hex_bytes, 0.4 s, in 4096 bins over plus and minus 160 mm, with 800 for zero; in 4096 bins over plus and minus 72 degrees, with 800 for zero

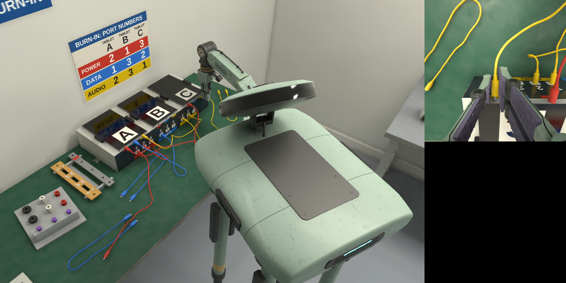R -13 1007 1446, 0 100 -1, -61 -1 -79, 10. Base. Camera 1125, 1 67 74, 100 -1 0

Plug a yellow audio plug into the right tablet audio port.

7987FB805800800800FFF800800800
